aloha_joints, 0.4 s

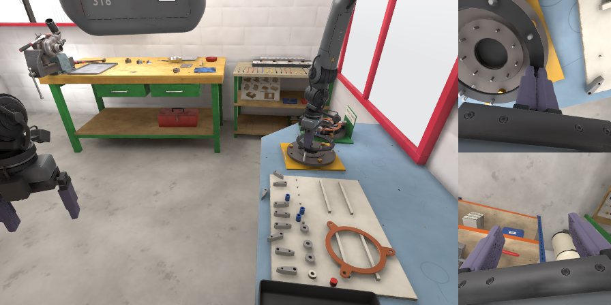R joints 65 56 -95 126 -76 -26 157, 307 -243 259, 0 0 -100, 0 100 0, 94. L joints 0 90 -99 96 9 -6 -56, -10 573 104, 0 0 -100, 58 -82 0, 6. Torso joints 618. Base. Camera 753 -5 613, -82 25 -52, 30 95 -1
[0.002, 1.563, -1.730, 1.679, 0.154, -0.110, -0.970, 0.06, 1.127, 0.979, -1.654, 2.191, -1.333, -0.460, 2.738, 1.00, 0.618, 0.000, 0.000, 0.000]

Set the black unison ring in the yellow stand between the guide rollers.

[-0.065, 1.530, -1.782, 1.666, 0.275, -0.134, -1.347, 0.00, 1.127, 0.978, -1.654, 2.191, -1.333, -0.461, 2.738, 1.00, 0.618, 0.000, 0.000, 0.000]
